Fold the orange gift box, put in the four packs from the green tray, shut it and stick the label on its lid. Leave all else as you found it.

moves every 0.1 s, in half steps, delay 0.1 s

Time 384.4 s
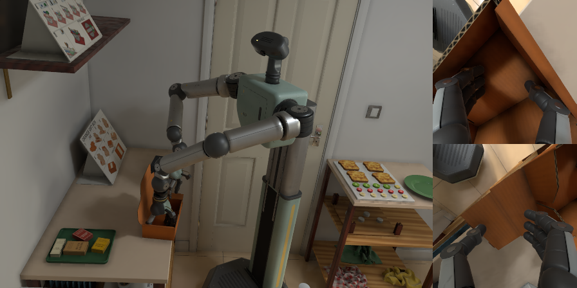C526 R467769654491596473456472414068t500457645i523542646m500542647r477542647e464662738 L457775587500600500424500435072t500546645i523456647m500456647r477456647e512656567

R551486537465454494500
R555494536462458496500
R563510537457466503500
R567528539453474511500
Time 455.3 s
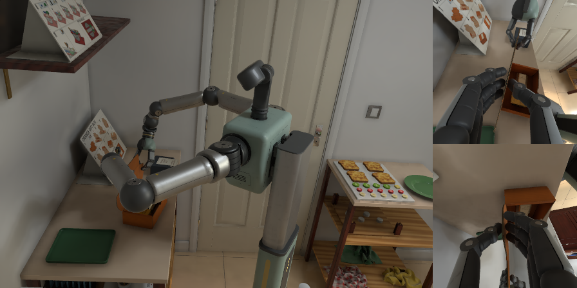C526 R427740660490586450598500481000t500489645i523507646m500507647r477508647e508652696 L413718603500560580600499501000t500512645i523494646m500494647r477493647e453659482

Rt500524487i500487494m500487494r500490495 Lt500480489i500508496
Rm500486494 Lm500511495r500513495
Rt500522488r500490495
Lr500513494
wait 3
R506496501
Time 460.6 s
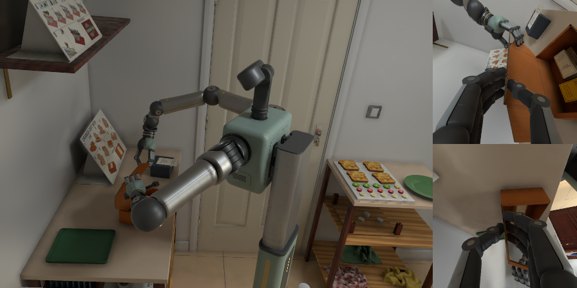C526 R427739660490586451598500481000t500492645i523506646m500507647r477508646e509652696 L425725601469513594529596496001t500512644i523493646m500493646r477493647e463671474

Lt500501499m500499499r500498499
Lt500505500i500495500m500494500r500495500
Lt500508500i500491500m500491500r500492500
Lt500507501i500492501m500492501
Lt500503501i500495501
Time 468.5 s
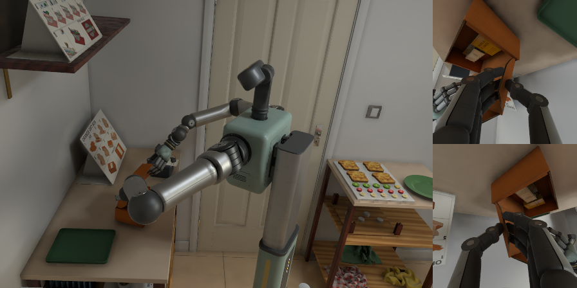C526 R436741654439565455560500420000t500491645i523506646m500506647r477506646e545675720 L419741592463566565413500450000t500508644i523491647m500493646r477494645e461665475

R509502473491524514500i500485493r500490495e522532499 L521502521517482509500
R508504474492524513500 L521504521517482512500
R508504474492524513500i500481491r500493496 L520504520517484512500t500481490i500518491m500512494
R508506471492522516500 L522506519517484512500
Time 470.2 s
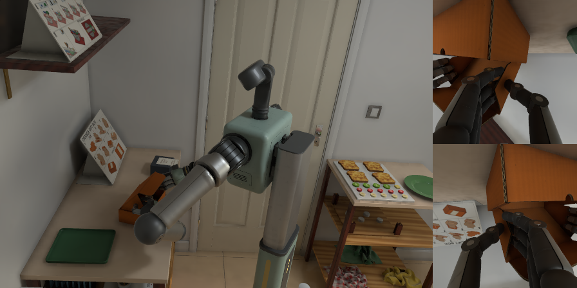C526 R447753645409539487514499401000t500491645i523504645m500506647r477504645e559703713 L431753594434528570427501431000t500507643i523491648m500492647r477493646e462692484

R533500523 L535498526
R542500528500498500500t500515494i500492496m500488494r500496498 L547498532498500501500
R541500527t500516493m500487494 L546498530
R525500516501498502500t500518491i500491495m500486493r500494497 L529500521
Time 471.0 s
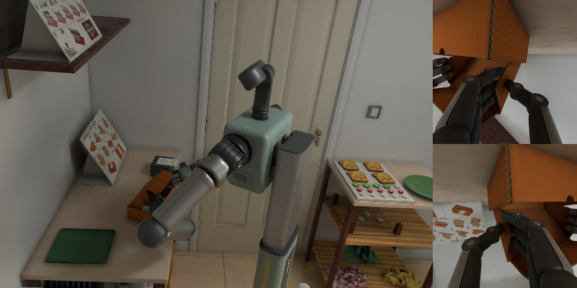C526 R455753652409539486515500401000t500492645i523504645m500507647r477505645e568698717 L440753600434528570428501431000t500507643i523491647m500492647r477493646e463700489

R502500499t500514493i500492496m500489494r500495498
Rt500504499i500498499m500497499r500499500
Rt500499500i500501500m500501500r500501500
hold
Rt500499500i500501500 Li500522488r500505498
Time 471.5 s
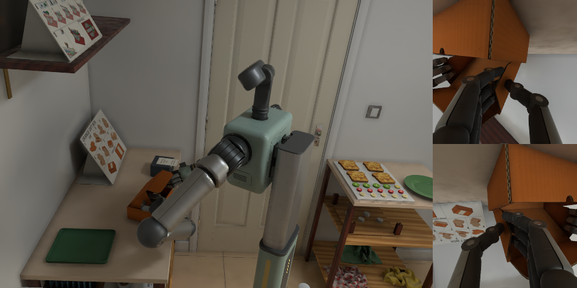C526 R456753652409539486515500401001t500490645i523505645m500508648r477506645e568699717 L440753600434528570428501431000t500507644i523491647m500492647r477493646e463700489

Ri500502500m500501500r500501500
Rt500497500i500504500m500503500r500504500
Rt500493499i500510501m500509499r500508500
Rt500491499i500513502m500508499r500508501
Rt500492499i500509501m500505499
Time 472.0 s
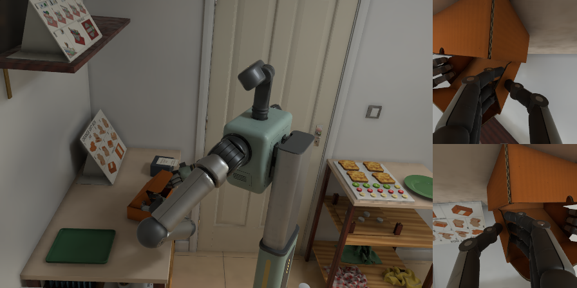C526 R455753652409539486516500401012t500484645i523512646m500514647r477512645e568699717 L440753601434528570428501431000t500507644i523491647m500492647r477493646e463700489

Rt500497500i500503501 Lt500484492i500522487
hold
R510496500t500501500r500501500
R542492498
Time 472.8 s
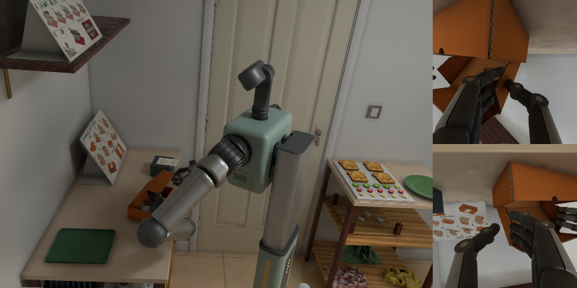C526 R471749660410540485517501401017t500482645i523516646m500516646r477516646e584689721 L440753601434528570427501431000t500507644i523491647m500492647r477493646e463700489

R503450560532454483500t500491500i500510500m500510500r500510500
R482446536540444477500t500489500i500512500m500511500r500511500
R474446515545440473500t500488500i500512500m500512500r500512500
R469444509547440472500t500487500i500512500m500512500r500512500
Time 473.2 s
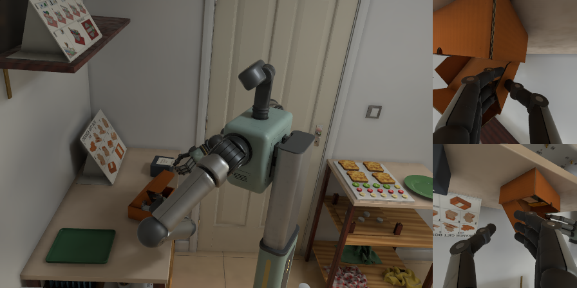C526 R469739668426559467553521418039t500471645i523528647m500528647r477528646e585670727 L440753601434528570427501431000t500507644i523491647m500492647r477493646e463700489

R466442508548438471500t500488500i500511500m500511500r500511500
R465442504550436470500m500508500e362430500 Li500524486r500504499
R464446495547440469500e348420485
R460454470537452462500
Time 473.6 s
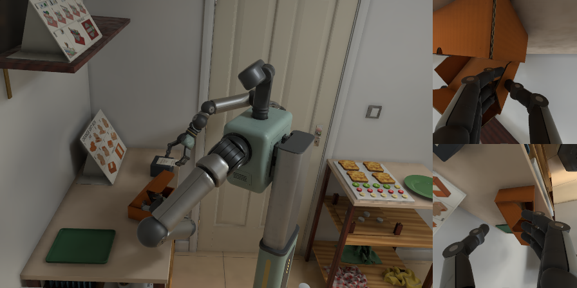C526 R463728669457583464587528459060t500461645i523538647m500538647r477538646e559657727 L440753601434528570427501431000t500507644i523491647m500492647r477493646e463700490

R456468443529466453500
R454478427521478449500
R457488417514488449500e325446379
R462496411512496450500e348438360
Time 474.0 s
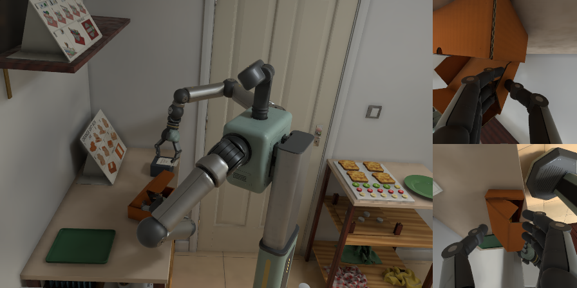C526 R454724656496596473598498479061t500460645i523539647m500539647r477538646e522643708 L440753601434527570427501431000t500507644i523491647m500492647r477493646e463700490

R465502408510500457500e370448345
R467508404509500466500e392470338
R472518398507498470500e410488329
R480534397505498476500e433502340 Le492494503
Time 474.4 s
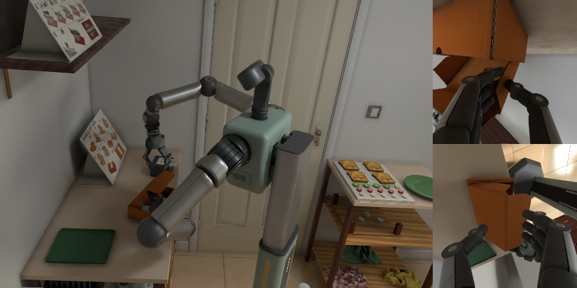C526 R447726636524595480594472479061t500460645i523539647m500539647r477538646e498635674 L440753601434527570427501431000t500507644i523491647m500492647r477493646e463700489

R491546409503500485500e457516374 Lt500486494i500524485
R505552444501500492500
R514544479
R513524498
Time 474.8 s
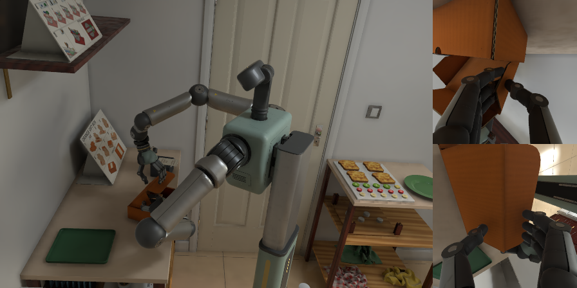C526 R446736622532593481591465478061t500460645i523539647m500539647r477538646e492640658 L440753600434527570427501431000t500508644i523492647m500493647r477493646e463700490

hold
hold
hold
hold
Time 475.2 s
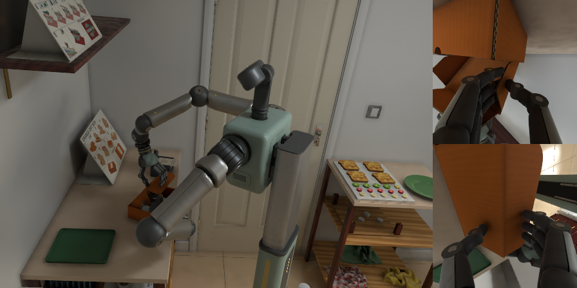C526 R447737622531593481591465478062t500460645i523539647m500539647r477538646e492641659 L440753601434527570427501431000t500508644i523492647m500493646r477493646e463700490

R506500498502508499500i500499500m500499500
R506502495500516497500 Lt500486494i500519490m500512494
R505500496499512498500 Lt500495498i500507497m500504498r500501499
Rt500501500 Lt500501500i500499500m500499500r500499500
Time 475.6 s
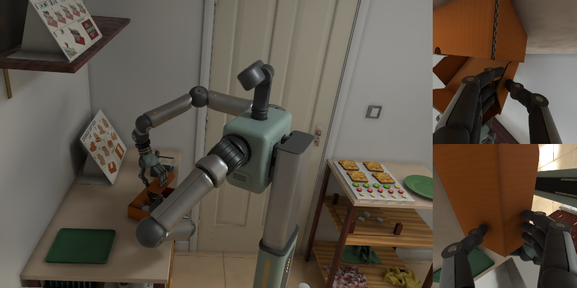C526 R447737622531593479589464472061t500460645i523539647m500538647r477538646e492642660 L440753601434527570427501431000t500508644i523491647m500492647r477493646e463700490

hold
Lt500501500r500499500
Lt500501500i500500499m500500499r500499500
Lt500503500i500498499m500497499r500497500
Lt500508500i500494499m500493499r500494500
Lt500509500i500494499m500493500r500494500
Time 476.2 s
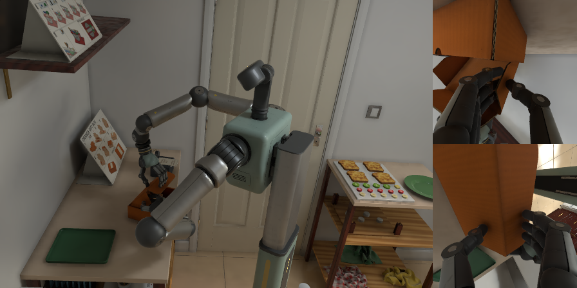C526 R447737621531593479589464471061t500460645i523538647m500538647r477538646e492642660 L440753601434528570427500432006t500512644i523487646m500488646r477489646e463700490

Li500496500m500495500
L506498498t500503501m500498501
L524494489
L544490479i500501500r500499500
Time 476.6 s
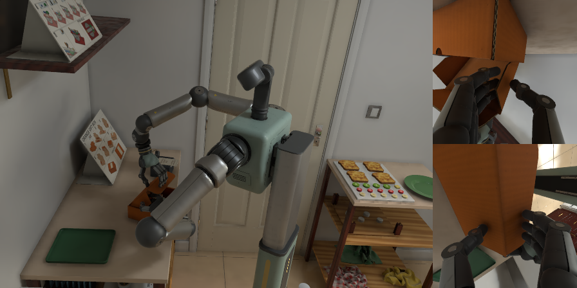C526 R447737622531593479589464472061t500460645i523539647m500538647r477538646e492642660 L442753600434528570427500432017t500518645i523483646m500483647r477485646e463700489

Rt500502501 L553490474
L549488468t500502500i500498500m500498500r500497500
L522484436t500505500i500494501m500495500r500494501
L488482411497504502500t500509500i500491501m500492500r500491501
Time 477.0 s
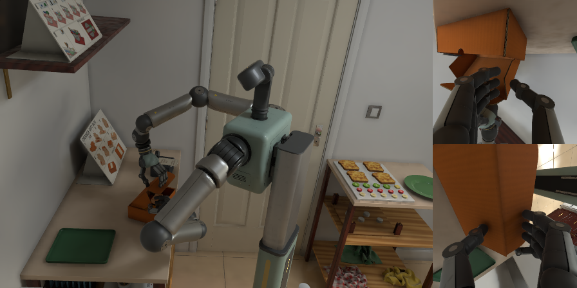C526 R447737622531593479589464472060t500460645i523538647m500538647r477538646e492642660 L450750591434528570427500432020t500519645i523482647m500482647r477482646e468698483

Rt500501500 L449484433482520506500t500511500i500489500m500489500r500489500
L422488474467534510500t500512500i500488500m500488500r500488500
L410494503458540512500t500513500i500488500m500488500r500488500
L405498520454544512500t500513500i500488500m500488500r500488500
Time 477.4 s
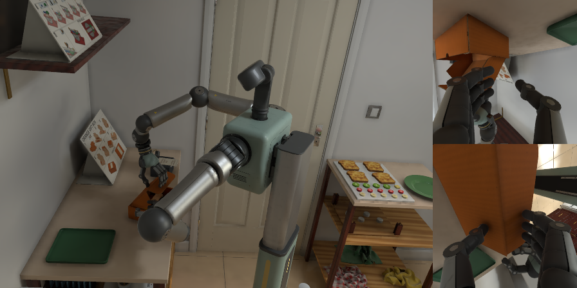C526 R447737621531593479589464471060t500461645i523539647m500538647r477538646e492642660 L435748582448539575415483450045t500531645i523469647m500469647r477469647e468672470

Rt500500499 L403500531454544512500t500513500i500488500m500488500r500488500
L393504538451544512500t500513500i500488500m500488500r500488500
L394510546454542510500t500513500i500488500m500488500r500488500e433504561
L397516556462536509500t500513500i500488500m500488500r500488500
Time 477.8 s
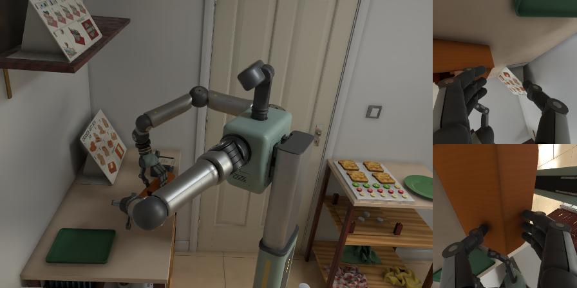C526 R447737621531593479589464472060t500461645i523538647m500538647r477538646e492642660 L416749589465558573408467482069t500544645i523457647m500457647r477457647e464668472

L405522570468530507500t500513499i500488499m500488499r500488499
L419526579472524506500t500513499i500488499m500488499r500488499
Rt500499500 L445520592479516506500t500514500i500488500m500488500r500488500
L486516607487510502500t500513500i500488500m500488500r500488500
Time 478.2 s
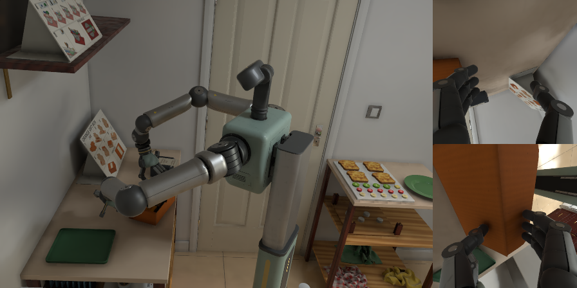C526 R447738621531593479589464472060t500461645i523539647m500538647r477538646e492642660 L394755607477573565409461511101t500560645i523441647m500441647r477441647e444673498

L520510608t500513500i500489500m500489500r500488500
Ri500499500 L534502605t500511500i500492500m500492500r500489500e471514587
L538504579t500507500i500493500m500492500e481510567
L538508547t500505500e494516535
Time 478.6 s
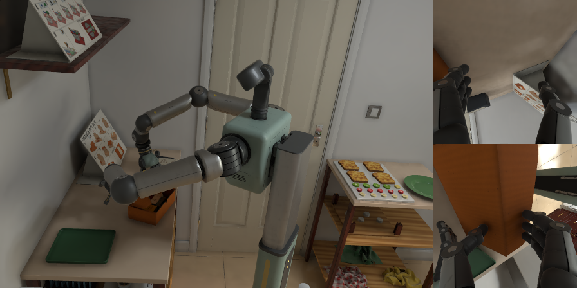C526 R447737622531593479589464472061t500460645i523538647m500538647r477538646e492642660 L399757628478574563409461514126t500574645i523429647m500428647r477427647e438676515

L530510513e500512510
L518504501i500499500
Rt500500501
L503498500
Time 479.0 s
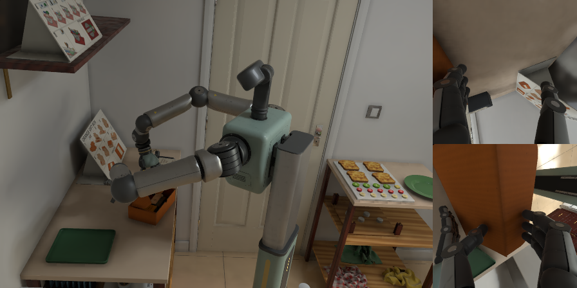C526 R447737621531593479589464472061t500460645i523538647m500538647r477538646e492642660 L403759630478574563409461514126t500576645i523426647m500425647r477426647e438677516

hold
hold
R508504501505500514500t500501500m500499500r500499500 L510498497
R510508500510498530500t500505499i500498500m500498500r500498500 L517500492498498501500
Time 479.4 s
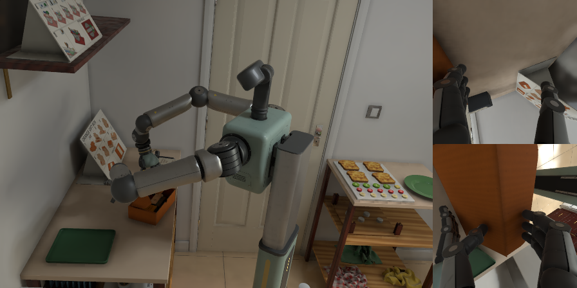C526 R447738621528594481590468471061t500460645i523538647m500538647r477538646e493641663 L403759630478574563409461514126t500576645i523426647m500425647r477426647e438677516

R510508500512498539500t500506499i500497500m500497500r500497500
R510508500512500542500t500506499i500496500m500497500r500497500
R509510498512500539500i500495500m500497500r500497500
R509512498512500539500t500504500i500495500m500496500r500496500 L503498500
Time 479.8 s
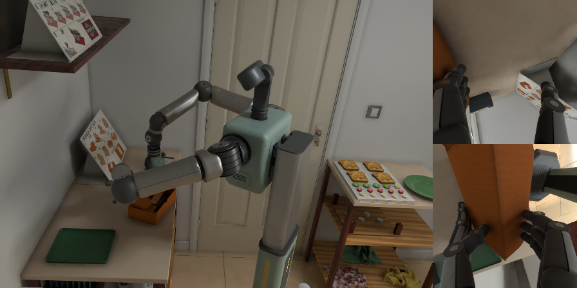C526 R448740621500599490595497470053t500465644i523536646m500535647r477536646e498639676 L405759629477575562409461513126t500576645i523426647m500426647r477426647e438677515

R508512497512500539500t500504500i500495500e511492522
R509512498510500540500t500504500m500497500r500497500e507494512
R506510501512500539500t500504500i500496500m500497500r500497500
R506508501511500537500t500505500i500496500m500497500r500497500
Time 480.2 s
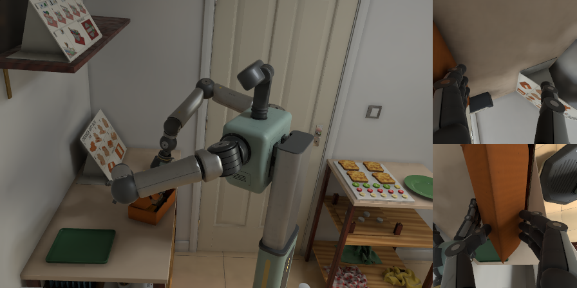C526 R449743621471596498592527471047t500467645i523533646m500532647r477532646e500637679 L405759629477575562409461513126t500576645i523426647m500426647r477426647e438677515

R503506500508498524500i500496500m500497500r500497500
R503502500t500505500i500495500m500497500r500497500
Rt500505499m500497499 Lm500500499
R501500502498500501500i500494499m500497499r500497499
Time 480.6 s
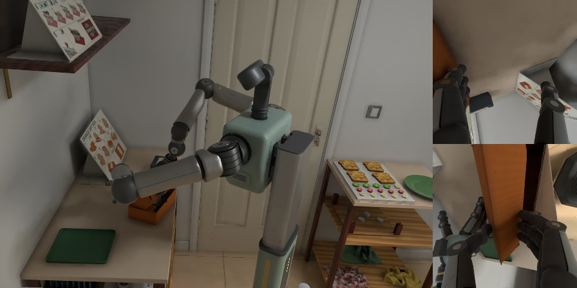C526 R449743621462592501589537473042t500469645i523531647m500529647r477529646e499637678 L405759629477575562409461513126t500576645i523426647m500426647r477426647e438677515

Rt500505499
Ri500494499r500498500
R504502499501500502500
R513512498504500512500 Lm500498500
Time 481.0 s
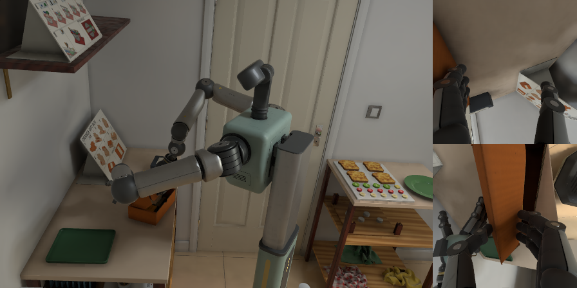C526 R448743621461592501588538473040t500470645i523530646m500528646r477527646e499638679 L405759629477575562409461513126t500576645i523426647m500427647r477426647e438677515

R522524496506500521500
R528530494507500522500 Lm500498500
R526532495509500521500m500499500
R524534495505500516500t500505499
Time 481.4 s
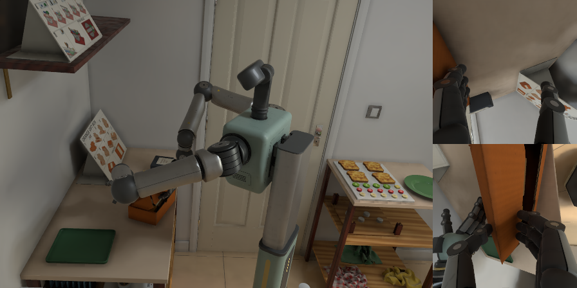C526 R452748620449586505583550474040t500470645i523530646m500527646r477527646e498640676 L405759629477575562409461513126t500576645i523426647m500426647r477426647e438677515

R522530496503500510500
R516518498502500506500
Lm500501500
hold
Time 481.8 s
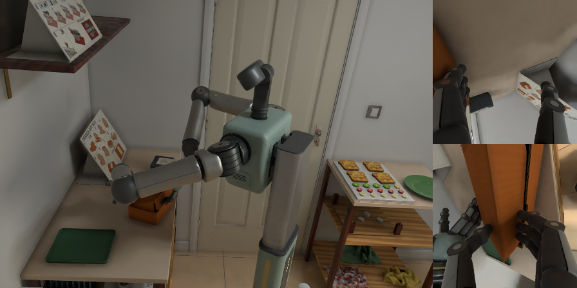C526 R455753619443582507579557476040t500470645i523529646m500527646r477527646e495646672 L405759629477575562409461513126t500576645i523426647m500425647r477426647e438677515

hold
R506502501495500484500
R508504501491500469500
R508502501488500464500t500506499m500499500r500499500e513490528
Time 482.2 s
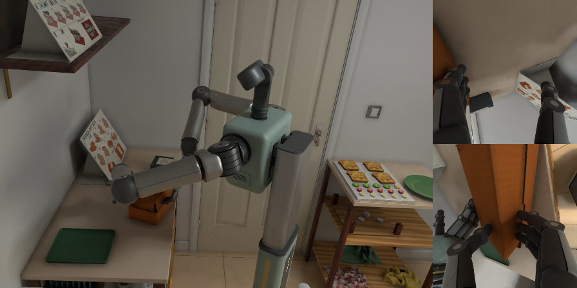C526 R456753619452588504584547474039t500470645i523527646m500527646r477527646e497645675 L405759629477575562409461513126t500576645i523426647m500426647r477426647e438677515

R512506499487500460500m500499500
R510508500486500455500t500499501i500502501m500502501r500502501
R507510500484500452500m500502501
R503512500484500452500
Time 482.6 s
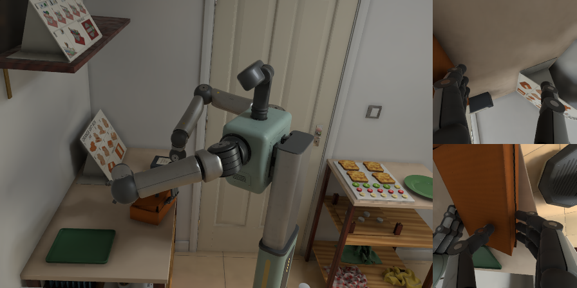C526 R458755619483598495594515471039t500471645i523527646m500528647r477527647e498646679 L405759629477575562409461513126t500576645i523426647m500426647r477426647e438677515

R501514502484500449500t500499500r500501500
R498514501484498449500i500501500
R498514501485500454500
R500508500491500472500
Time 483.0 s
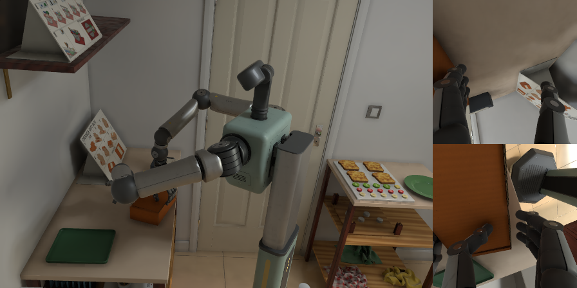C526 R457757619517597484593478471040t500470644i523528647m500528647r477528647e495651673 L405759629477575562409461513126t500576645i523426647m500426647r477426647e438677515

hold
hold
hold
hold
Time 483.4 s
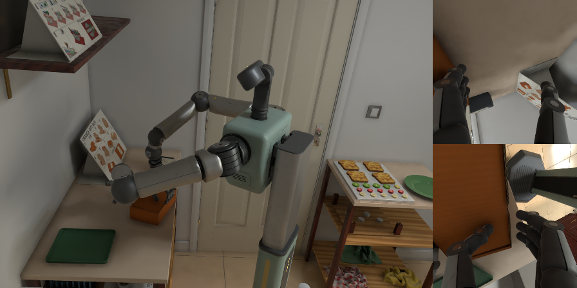C526 R457757619521596482592474471040t500470644i523528647m500528647r477528647e495651671 L405759629477575562409461513126t500576645i523426647m500426647r477426647e438677515

Rt500499502
R512506499 L500494500
R519478505499502498500 L499476498500498500500
R529448515498510501500t500501501i500498500m500498500r500497500 L498456497497496500500
R539436538497532512500t500505500i500495500m500495500r500495500e553464603 L500448493494496499500
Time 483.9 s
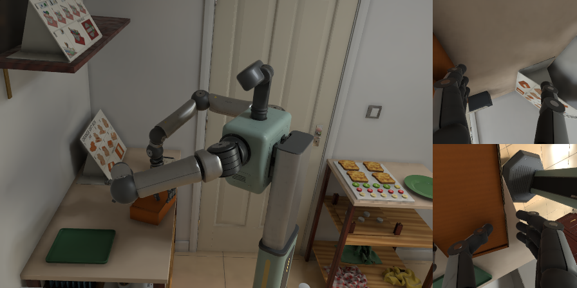C526 R460752620520596481591475468041t500469646i523528647m500528647r477528647e497648677 L404754628477575562409462512126t500576645i523426647m500426647r477426647e438675514

R552444558494552525500t500506498i500498499m500497499r500497499e586478636 L500450493492496499500
R551460574488566524500t500502499i500499500m500499500r500499500 L498452491486498498500
R543476586482574519500t500503500i500498500m500498500r500498500 L496450488483500498500
R530494593474578512500t500510497i500495499m500495499r500494499 L495452481479500496500
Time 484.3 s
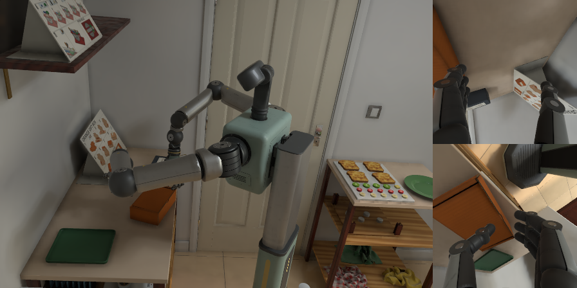C526 R469743635493595471571484431034t500473645i523525646m500525647r477525647e520648708 L403744626477581554408464514126t500576645i523426647m500426647r477426647e436668515

R519506594469578506500t500500501i500500501m500499500r500499500 L497454477476498495500
R514510598466580501500t500500501i500499500e648548576 L501462474472498496500
R515510599463578501500t500497501m500501500r500501500e644540557 L507474472471500495500
R517512598464578502500t500499500e643536539 L514486472471500495500
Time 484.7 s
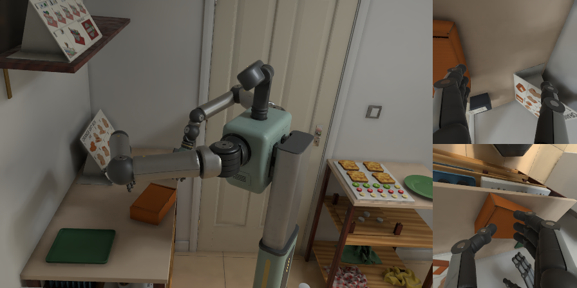C526 R471744655469586459522465409030t500476645i523523647m500523646r477523646e551657725 L403736621480590538406471520126t500576645i523426647m500426647r477426647e434660522

R517512598464578502500e637536524 L517496469471500495500
R514510598464578502500e621528511 L520504470471500495500
R514514595465576504500e607524502 L520514467471498495500e493480550
R513516596462576509500e601522494 L519514468471498495500e498470550
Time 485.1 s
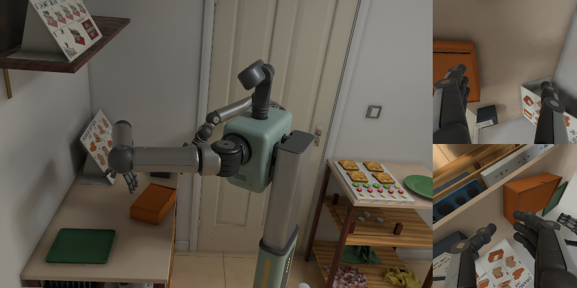C526 R474747673448576462477444420030t500475645i523523646m500523646r477523646e573663728 L407737615483596521405479524126t500576645i523426647m500426647r477426647e433656528

R514522598459574516500e590522489 L519512468471500495500e496466551
R515530602458570524500e572524485 L515506476479500496500e500476540
R516538603457568533500e548530486
R515542602458564537500
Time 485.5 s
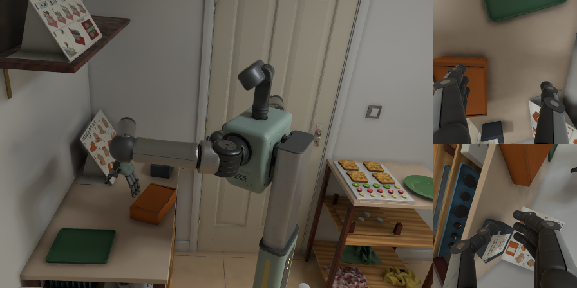C526 R476753699419554479453418468030t500475645i523523646m500523646r477523646e595668726 L410739609487599504405486527126t500576645i523426647m500426647r477426647e432650537

R512542599459564539500 L500500497
R509530568472546529500
R505512526489520516500
R497500500499504506500
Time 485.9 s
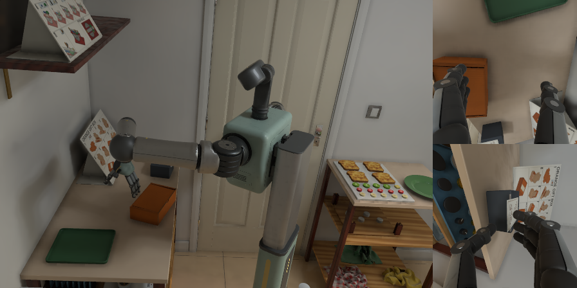C526 R478759715406535499465406500030t500475645i523523646m500523646r477523646e595677724 L410739609487599504405486527126t500576645i523426647m500426647r477426647e432650537

R500500493
hold
hold
R499498496
R498498494 L499500496
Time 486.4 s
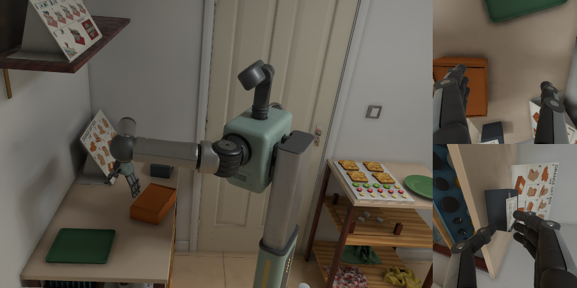C526 R478759714406534499466406500030t500475645i523523646m500523646r477523646e594677724 L410739609487599504405486527126t500576645i523426647m500426647r477426647e432650537

R497498492
hold
hold
hold
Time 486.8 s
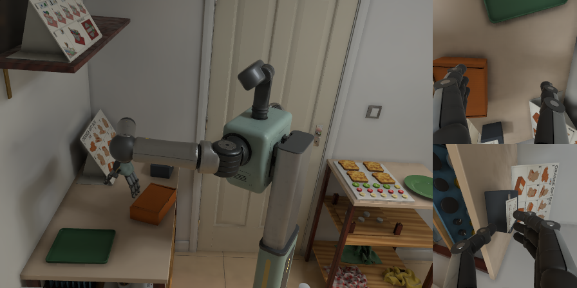C526 R477759714406534499466406500030t500475645i523523646m500523646r477523646e594678724 L410739609487599504405486527126t500576645i523426647m500426647r477426647e432650537

R469506496500502500500
R440512493
R441508495
R462502499
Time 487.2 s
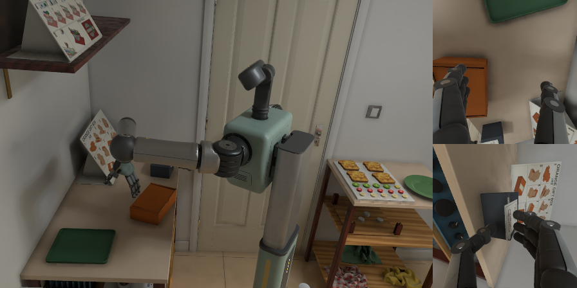C526 R469761713406534500466406500030t500475645i523523646m500523646r477523646e589681724 L410739609487599504405486527126t500576645i523426647m500426647r477426647e432650537

R482496499 L502498496
R496496498
hold
Rt500502500i500499500m500499500r500499500
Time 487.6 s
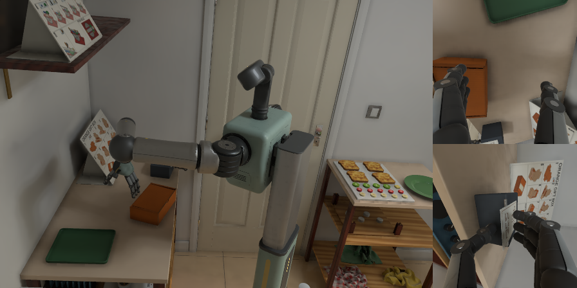C526 R465761713406534500466406500030t500475645i523523646m500523646r477523646e585682724 L410739609487599504405486527126t500576645i523426647m500426647r477426647e432650537

Rt500505500i500495500m500496500r500496500
hold
Rt500505500i500495500m500496500r500496500
Rt500505500i500495500m500496500r500496500
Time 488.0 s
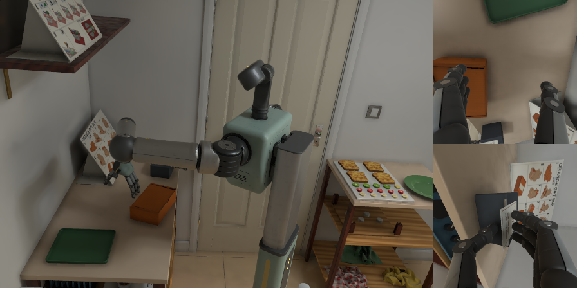C526 R465761713406534500466406500022t500480645i523519646m500519646r477519646e585682724 L409739609487599504405486527126t500576645i523426647m500426647r477426647e432650537

Rt500505500i500495500m500496500r500496500
Rt500505500i500495500m500496500r500496500
Rt500505500i500495500m500496500r500496500
Rt500505500i500495500m500496500r500496500
